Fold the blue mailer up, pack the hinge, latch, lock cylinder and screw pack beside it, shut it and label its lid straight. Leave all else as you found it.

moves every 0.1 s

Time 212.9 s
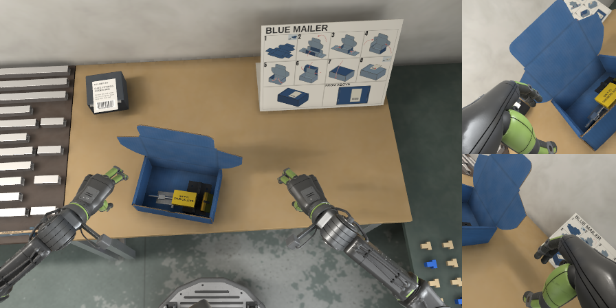C570 R541778324486595527460469586057t515511624i524582625m506582625r490541565l479539560e614751241 L423777324512595527460530413070t515496624i524411626m506411626r490460566l479460559e349763245

B489557465
B489560464
B489559464
B489555466
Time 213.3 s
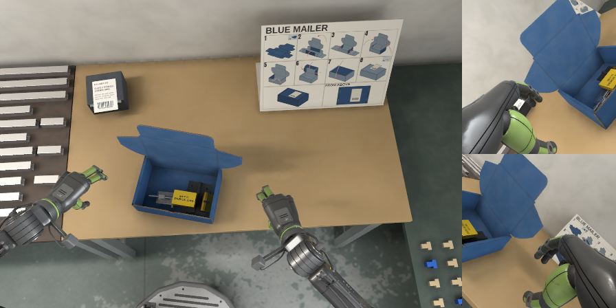C570 R524777311490595529470469590057t515511624i524582625m506582625r490541565l479539560e590751221 L407777325516595526450530419070t515496624i524411626m506411626r490460566l479460559e327763255

B490548469
B492539475
R503501500500500500500 B494528482
B496516490
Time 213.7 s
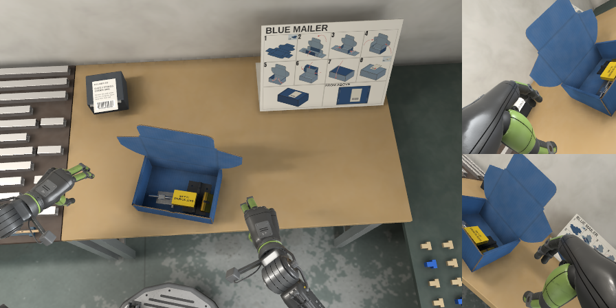C570 R514777305492595530477469592057t515511624i524582625m506582625r490541565l479539560e572751209 L398777327518595525444531423070t515496624i524411626m506411626r490460566l479460559e313763264

hold
hold
hold
hold
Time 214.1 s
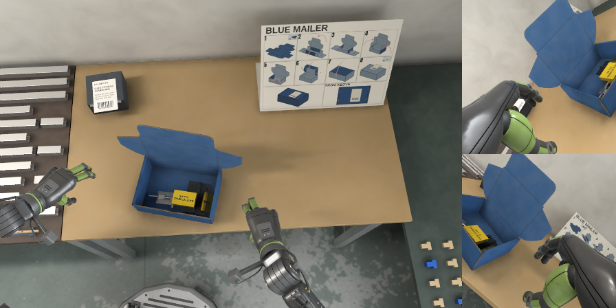C570 R516778304492595530477469592057t515511624i524582625m506582625r490541565l479539560e571751208 L400777327518595525444530423070t515496624i524411626m506411626r490460566l479460559e312763265

hold
hold
hold
hold
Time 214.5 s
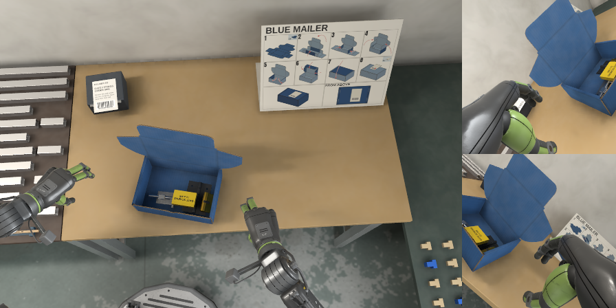C570 R515777304492595530477469592057t515511624i524582625m506582625r490541565l479539560e571751208 L399777327518595525444530423070t515496624i524411626m506411626r490460566l479460559e312763264

R501489522498498507500t500501500 L518485509499497498500t500496500i500504500m500505500
R501479543495495513500t500506500i499498500m500498500 L536470519499493495500t500488500i500511500m500512500
R502478553494494516500t500501500i499500500m500500501 L544466524499492494500i500511500m500512500
R502480554494495516500t500505500i500497500m500498500 L543466523498492495500t500489500i500511500m500512500
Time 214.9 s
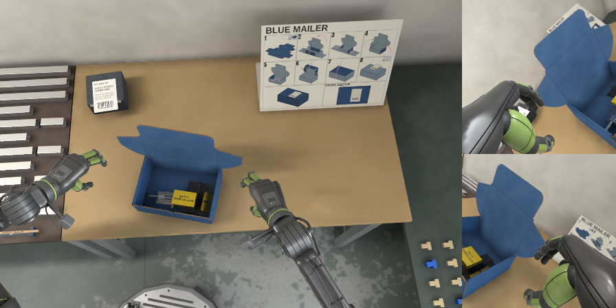C570 R515770322472594522476472593053t515514624i523582625m506582625r490541565l479539560e570748221 L414765335522594525454532417048t515485625i524421626m506423626r490460566l479460559e326769284

R501483552495495516500t500499500i500499500m500499500 L542465521499492495500t500490500i500511500m500505500
R500489551495495517500e486499548 L541464520499492494500i500506500m500506500
R500497552495495517500e482504549 L541464519499492494500t500497500i500504500
R500502552495495516500 L541465520499492494500i500502500m500502500
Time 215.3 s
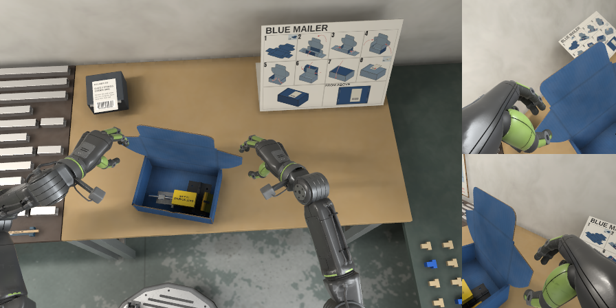C570 R514767345448585510475474593052t515513624i523580625m506580625r490541565l479539560e563747244 L433750345526593525467533412032t515477625i524430626m506430626r490460566l479460559e349763303

R498506546495495514500 L541466520499492494500t500493499i499505499m500504499r500500499l500500499
R494507537496497511500 L540468520500492494500t500499500i500501500m500501500r500501500l500501500
R488506524498499507500 L535474517500493495500i500499500r500501500
R484505513499499504500 L529482514500495496500r500500501l500500501
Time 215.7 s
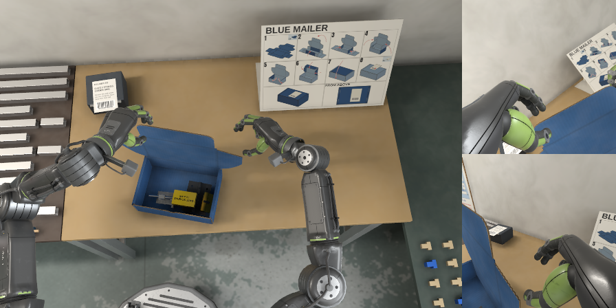C570 R510770359436577502474476594052t515513624i523580625m506580625r490541565l479539560e552752261 L450738354530592527480533408029t515475625i524431625m506431625r490460566l479461559e370752310

R481505506500500502500 L521495511500497497500t500501500r500499500
R480505503 L514505509501498498500
R486502501 L506506505
L501501501
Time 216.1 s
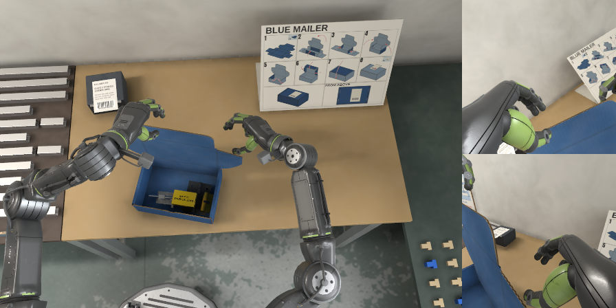C570 R503772361435576502474475594052t515513624i523580625m506580625r490541565l479539560e550754264 L456739357531591528482534408030t515476624i524431625m506431626r490460566l479461560e376752311

hold
hold
hold
R499499499
R498498499 L497499499
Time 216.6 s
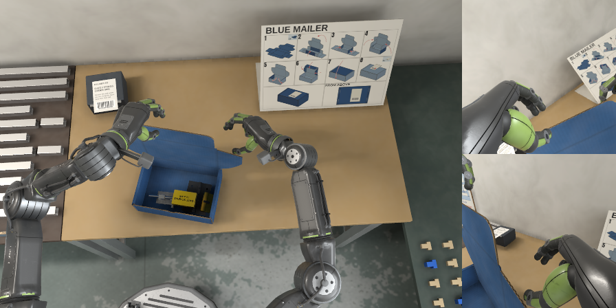C570 R503772361435576502475475594052t515513624i523580625m506580625r490541565l479539560e550754264 L455739357531591528482535408030t515476624i524431625m506431626r490460566l479461560e376752311

hold
hold
hold
L498508499t500494500i500505500m500505500
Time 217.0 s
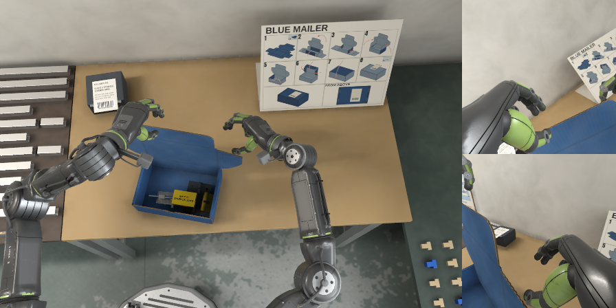C570 R503772361435576502475475594052t515513624i523580625m506580625r490541565l479539560e550754264 L455739357531591528482535408029t515476624i524431625m506431626r490460566l479461560e376752311

L498517500499500500500e494510500
Re499497500 L498521501t500495500i500505500m500506500e492513499
L498519500t500495500i500505500m500506500e494513499
L498511499i500505500m500506500
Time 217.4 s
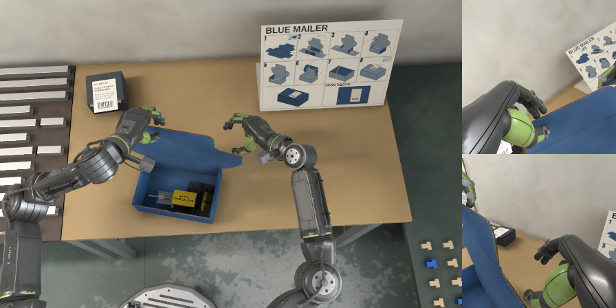C570 R503772361435576502475475594052t515513624i523580625m506580625r490541565l479539560e550753264 L455748357531591527482534407015t515468625i524438626m506439626r490460566l479461560e373757311

Lt500496500i500505500m500506500
Lt500495500i500506500m500506500
Lt500495500i500506500m500506500
L499499499t500495500i500506500m500506500
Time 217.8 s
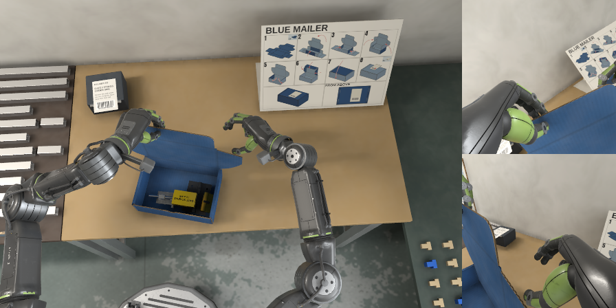C570 R503772361435576502475475594052t515513624i523580625m506580625r490541565l479539560e550753264 L455748357531591527482534407002t516463625i524445626m506447626r490460566l479461560e373757311

Lt499495500i500506500
Lt500496498i499503498m500502498
Lt501489496i498505497m500504497r500500498l500500498
Lt502483493i498507496m499507495r500500497l501500497
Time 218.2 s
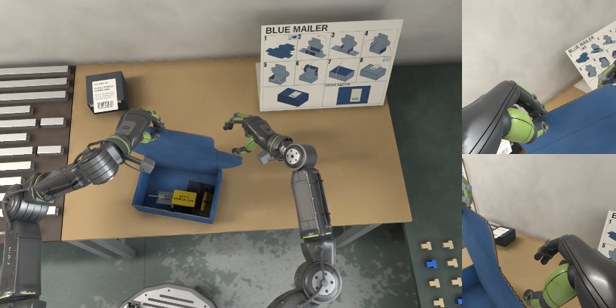C570 R503772361435576502475475594052t515513624i523580625m506580625r490541565l479539560e550753264 L455749357531591527482533407000t515462624i523446625m506448625r490459565l479461559e373757311

Lt502483493i498508497r500500497
L498499497501500500500m499508496r500500497l501499497
L496500487506500499500t501484494i498509497r500500497
L494502476511499498500r500500497l500500498
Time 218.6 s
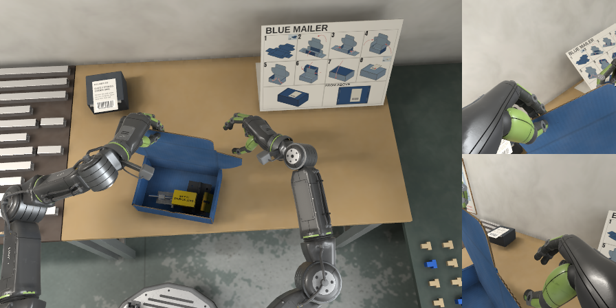C570 R503772361435576502475475594052t515513624i523580625m506580625r490541565l479539560e550753264 L454749354532589533483539410000t515460624i523446626m506448625r490460561l479460555e371759310

L493506472514499497500r500500497l500500498
R499499497 L494511472516500497500
R500500492 L494517475518500497500i498509496r500499497l500499498
R501500486 L495523479519500497500
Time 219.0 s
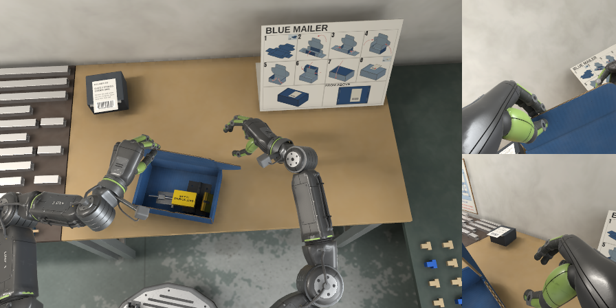C570 R503772358435576503475475593052t515513624i523580625m506580625r490541565l479539560e552753263 L452751343537575555486563424000t516458623i524445626m506446626r490459558l479459553e364767308

R500500485 L496528484520500497500t500487495i498511495m500510495l500499498e481530488
R498500486 L497533489521500497500t500488496i498511496m500511495r499499499e482533485
R496501487 L498537495521500498500e483537482
R494500488 L500537499521499497500e486537481
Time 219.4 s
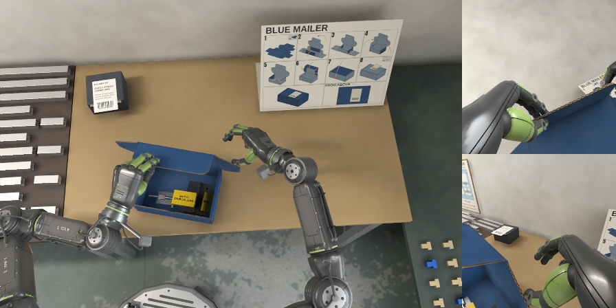C570 R503772352435576503475475593050t515515624i523580625m506580625r490541565l479539560e556754257 L451761338541550577491586449000t517459624i525445626m507444627r490458557l478459551e357780302

R492500488 L500530501522499496500t500486494i497509497r500499499
R491500487 L499526502523500497500
R489500488t501496500 L500524503523500497500t501483493i498506498m498511495r500499499
R488500489 L500524505522500497500e498519487
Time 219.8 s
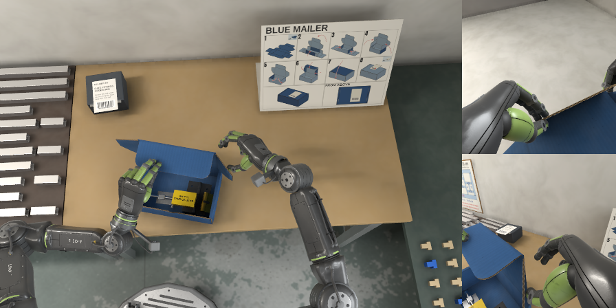C570 R499772347435576503475475593049t513517624i523580625m506580625r490541565l479539560e559753253 L451769339543517589497598482000t515460624i524446626m506443627r490457556l478459551e353793294

R486500491t502494501 L500524508522500496500e503514492
R485500493t503494501 L500523509521500497500
R486500494 L500516507512500499500
R487499496t504497500 L500509504t503484493m500514494
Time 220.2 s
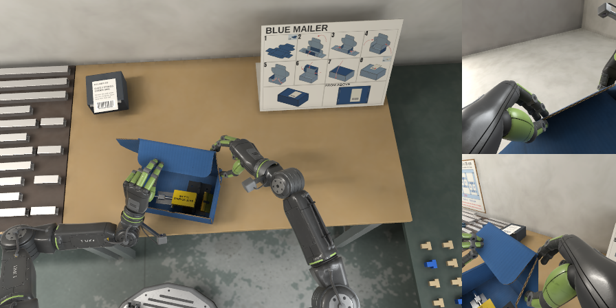C570 R494772345435576503475475593054t514512625i523580625m506580625r490541565l479539560e559753252 L451774341543492590502600508001t515460624i524445626m506442627r490457556l478459551e354797292

R491499497
Rt504499500
Rt503500500 L500505502498500501500
Rt501506500i500497500m500497500l500500499
Rt501511499i500495499m500495499r500500497l500500497
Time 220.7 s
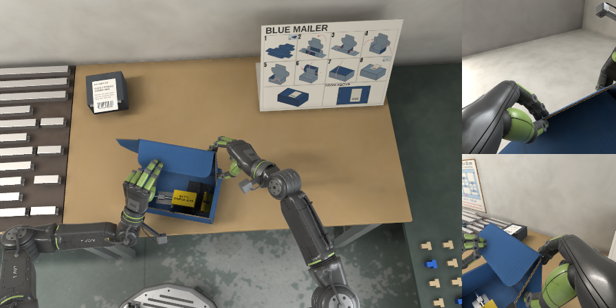C570 R492772344435576503474475593055t515511624i523581625m506580625r490541565l479539559e559753252 L451774341543491590502600509001t516460624i524445626m508442627r490457556l478459551e355798292

Rt501513499i500494499m500495499l501500497
Ri500493499m500496499r500500497
Rt501505500i500494500m500498500r500500497l501501498
Rt501501500l500500498
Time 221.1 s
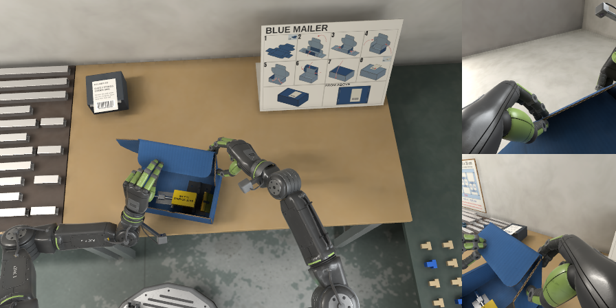C570 R492772344435576502475475593042t514520624i523580625m506574624r490541561l479540555e559753252 L451774341543491590502600509001t516460624i524445626m508442627r490457556l478459551e355798292

Rr500501497l500500498 L500504502
Rt501499500i500496500m500501501r499501499l500501499 Lt501490497i499504499m498509497
Rt501498500r499501501l500501500 Lt500498500i500501500m500502500
Rr500500502l500500502 Lt500502500i500498500m500498500
Rt501498501m500501500r500499502 Lt500503500i500496500m501496500
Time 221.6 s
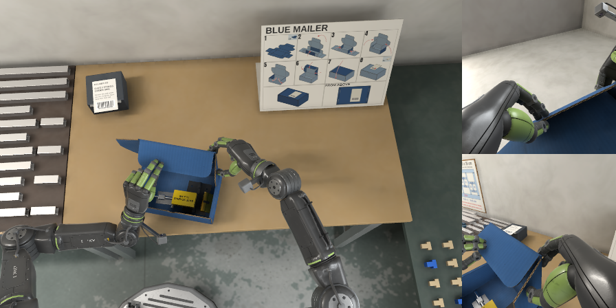C570 R492772344435576503475475593044t514518624i523579625m506575625r490541561l479540555e559753252 L451775341543492590502600508004t516462625i524444627m508441627r490457556l478459551e354798292

Ri501497500r500499502l500499502 Lt500507499i500491499m500492499r500501501l500501501
Rr500500502 Lt500512500i500488499m500489498r500501502l501502503
Rt502499500i500498500r500500502l500500501 Lt500509500i500488498m499491497r500502506l500502505
Rl501500501 Li499492498m498495498r500501504
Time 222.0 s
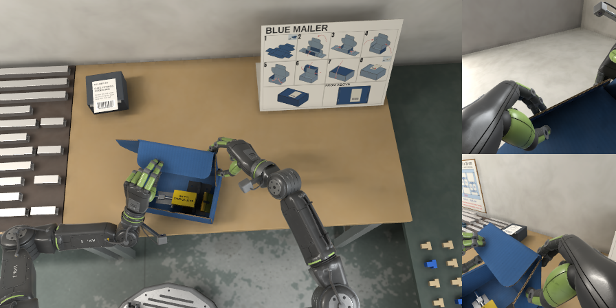C570 R492772344435576502475475593045t513517625i524579626m506576625r490541563l478539557e559753252 L452775341543493590501600507027t516472624i524431625m508429625r490459559l478461554e354798292

Li499496499m498499499l500500502
Rr500500501 Lt499501500i499499500m498502500r500500502l501500502
Rl500500501 Li500503501m499504500
Li500505501m499505500r500500502
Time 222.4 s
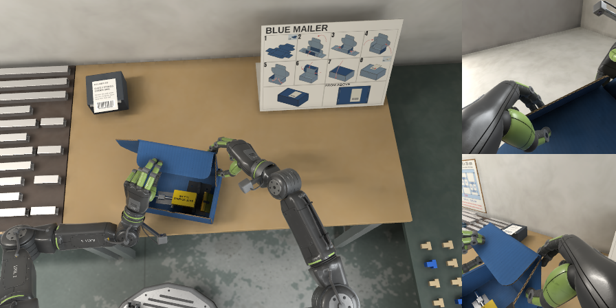C570 R492772344435576503474475593045t513517624i524579626m506576625r490541564l479539558e559753252 L452775341543493590501600507031t515474624i523428625m506427625r490459562l479461557e354798292

Li500505501m500506500r500500502l500500502
Li500505500m500506500r500500502
Li500504500r500500502
Li500503500m500505500
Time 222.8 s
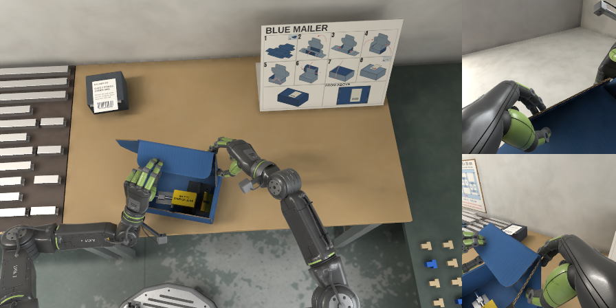C570 R492772344435576502474475593046t513517624i524579626m506576625r490541565l479539559e559753252 L452775341543493590501600507027t515474624i524432625m506431625r490459565l478461559e354798292

hold
hold
hold
hold
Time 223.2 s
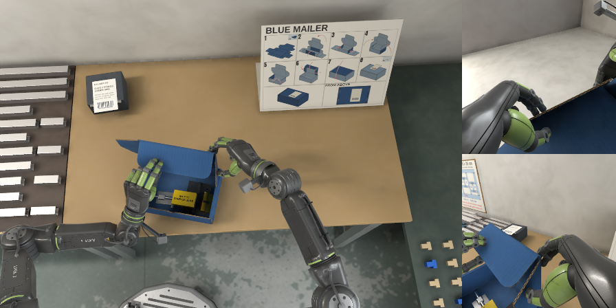C570 R492772344435576502474475593046t513517624i524579626m506576625r490541565l479539559e559753252 L452775341543493590501600507026t515474624i524434626m506432626r490459565l478461559e354798292

L494498496m500503499
L482494488
Ri500498500 L469489484
Rt501498500i500502500m500504500 L459486488499500499500
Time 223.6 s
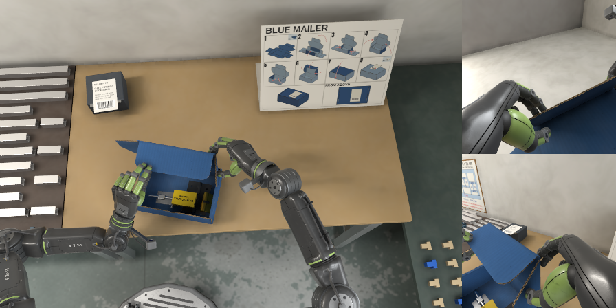C570 R492772344435576502474475593046t514515624i523577626m506576625r490541565l479539559e559753252 L442772337543494590501600506025t515474624i524434626m506434625r490459565l478461559e347796289

L457487495497501499500i500500499e460478486
Rr500500501l500500501 L461489504492502498500i500499500m500502499
Rt502499500i500502500 L467492511487504496500i500499500m500499500
Ri500501500m500501500 L476495514482505495500m500498500
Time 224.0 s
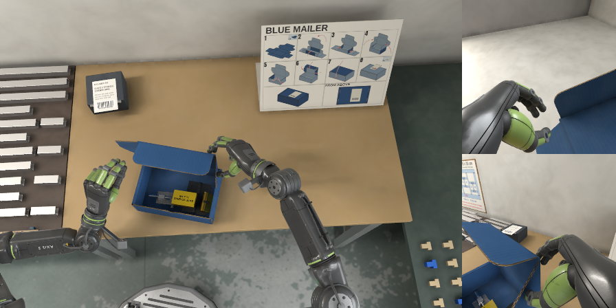C570 R492772344435576502474475593052t513513624i523580625m506580625r490541565l478539559e559753252 L426769340547506588505599490025t515474624i524433625m506435625r490459565l478461559e331786282

Rt503499500 L483498515477506494500
L486499515474507493500
L487500516472507493500e484474493
Rt503500500 L487501517472507493500e486472494
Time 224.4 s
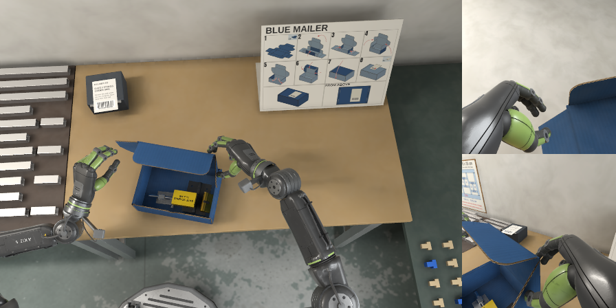C570 R492772344435576502474475593053t514512624i523580625m506580625r490541566l478539559e559753252 L421770347558534574511587452025t515474624i524433625m506433625r490459565l478461559e323776278

L487502517471507493500e487473493
L487502517471507493500e488474493
Rt503501501 L487501517472507493500
L488502516473507493500
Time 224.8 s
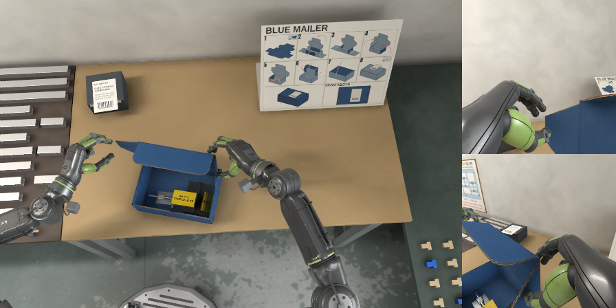C570 R492772344435576502474475593053t515513625i523580625m506580625r490541566l478539559e559753252 L416772354569554548512557419025t515474624i524433625m506433625r490459565l478461559e318765276

L489502515474507493500
Rt503501500 L490502513477506494500e498477501
L491502512480505495500
L492502512482504495500
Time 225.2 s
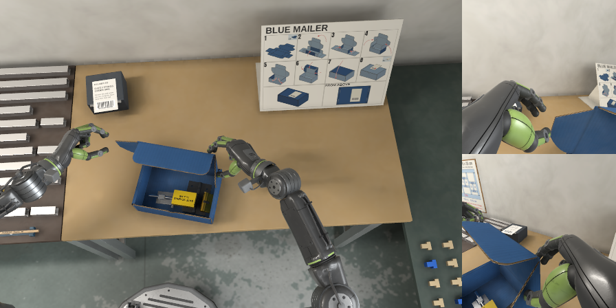C570 R492772344435576502474475593052t515513625i523580625m506580625r490541566l478539559e559753252 L412774359577559523508527404025t515474624i524433625m506433625r490459565l478461559e317756276

Rt503501500 L495502511482504495500
L498502510482505496500
L506501506486504497500
L511501502491502498500
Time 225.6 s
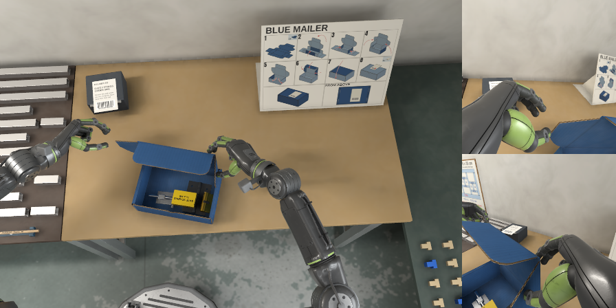C570 R492772344435576502474475593052t515513625i523580625m506580625r490541566l478539559e559753252 L413775363582557505503504400025t515474624i524433625m506433625r490459565l478461559e320751280

L508500499496501499500
Rt502501499 L503499498
hold
hold
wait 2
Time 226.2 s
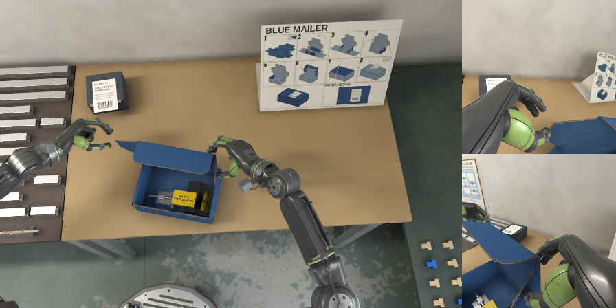C570 R492772344435576502474475593052t516513624i523580625m506580625r490541566l478539559e559753252 L414775362582557503503502400025t515474624i524433625m506433625r490459565l478461559e322751282

Rt501501501 L501499499
hold
hold
hold
L508499496501499500500t500496500i500505500m500504500
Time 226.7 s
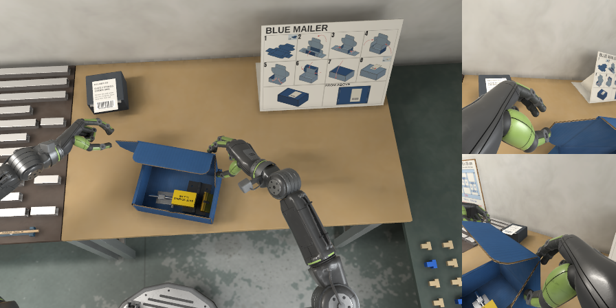C570 R492772344435576502474475593052t515514625i523580625m506580625r490541566l478539559e559752252 L415775362582557503503502400025t515474624i524433625m506433625r490459565l478461559e322751282

L516500492
L520500491501498499500t500496500i500505500m500504500
L518500492t500496500i500505500m500504500
L510499495i500505500m500504500
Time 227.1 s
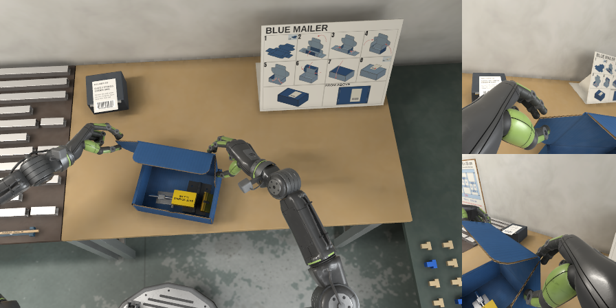C570 R492772344435576502474475593052t516514625i523580625m506580625r490541566l478539559e559752252 L422775360582557506505503400015t515469624i524439626m506438625r490459565l478461559e324751284

L503499498500499500500t500496500i500505500m500504500
Lt500496500i500506500m500504500
Rt500500499 Lt500496500i500506500m500504500
Lt500496500i500506499m500504500
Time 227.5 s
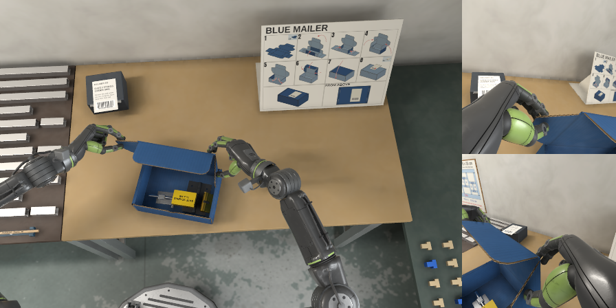C570 R492772344435576502474475593052t515514624i523580625m506580625r490541566l478539559e559752252 L423775359582557507506503400004t515464624i524446626m506443625r490459565l478461559e324752285

Lt500496500m500504500
Lt500498500i500501500m500504500
Rt501500501 Lt500495498i499503499m500502499
Lt502484494i497508497m500506496r500500498l501500498
Rt501501501 Lt503475488i496512494m499510493r500500497
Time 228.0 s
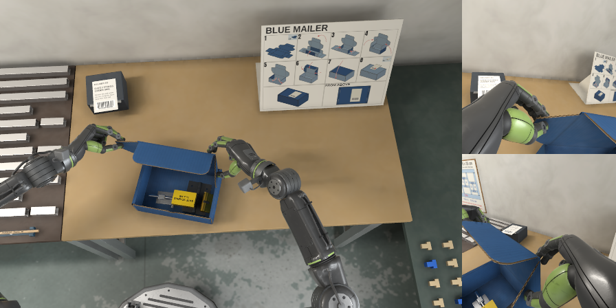C570 R492772344435576502474475593052t515513624i523580625m506580625r490541566l478539559e559752252 L423775359582557507506503400000t515462624i524449625m506446625r490459565l478461559e324752285

L500499498500499500500t503474488i496513494m499512493r500500497l501499497
L500499497499492500500i497513494r500500497
L500499495498485500500i498514494r500500497l501500498
L501499493499482500500r500500497l500500498
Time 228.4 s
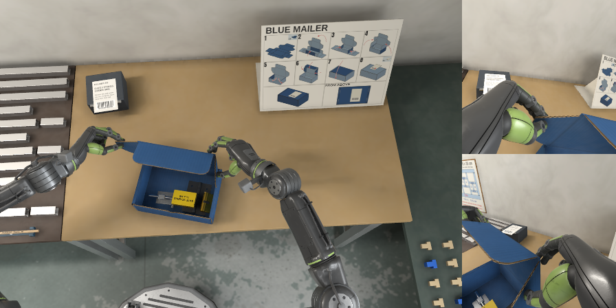C570 R492772344435576502474475593052t515513625i523580625m506580625r490541566l478539559e559752252 L423775359581557515517501402000t514460623i522449625m507446625r490459561l479460555e324753285

L502499491500481500500l500500498e506502507
L503499489500481499500t505475489m498513493r500499497l500500498
Rt501500499 L504499487500481499500
L507499483500483500500t505476489i498513494m497514492l500499498
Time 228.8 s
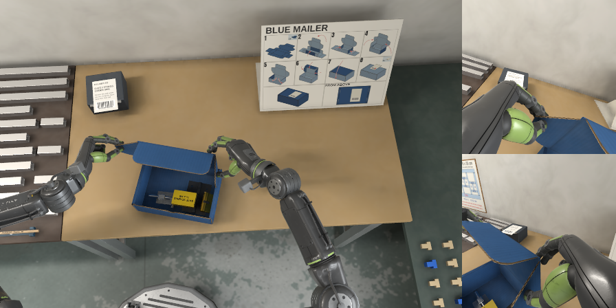C570 R492772344435576502474475593052t515513625i523580625m506580625r490541566l478539559e559753252 L423775356573556538545501411000t514460623i522449625m509446625r490459558l479460553e328754288

L511499479500486500500r499499498
Rt502502500 L514499478500491500500
L516499481
L512500488499500500500i495513494r500499499l500499499
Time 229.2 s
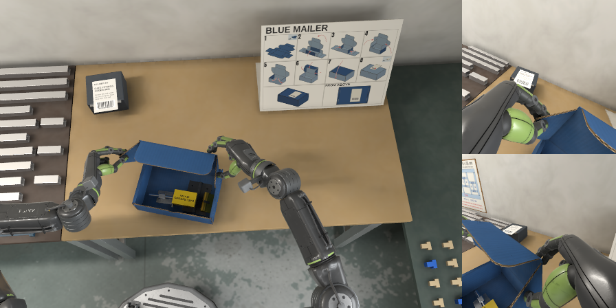C570 R492772344435576502474475593054t515512624i523580625m506580625r490541566l478539559e559753252 L427775348567556549558502419000t516460624i526449625m509448624r490458556l478459551e335755295

Rt502503500 L506500494
hold
Rt502503501 Lt503475488m496510494
Rt502504501 L503499497t502480492i495511496m497509496
